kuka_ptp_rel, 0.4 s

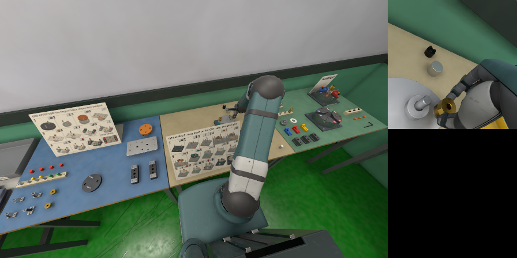R joints 28 46 98 -1 0, 614 -283 94, 0 0 -100, 88 -48 0, 10, tips 13 29 125, 17 65 125, 7 44 70. Torso joints 694. Base. Camera 13 157 818, 59 -12 -80, -20 -98 0

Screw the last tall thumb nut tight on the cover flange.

PTP_REL {A1 0.03, A2 0.07, A3 -0.10, A4 0.05, A5 -0.01}
GRIP(17.9)
SET_thumb({thumb_x -5.6, thumb_y -22.8, thumb_z 5.4})
SET_index({index_x -2.4, index_y 22.1, index_z 5.2})
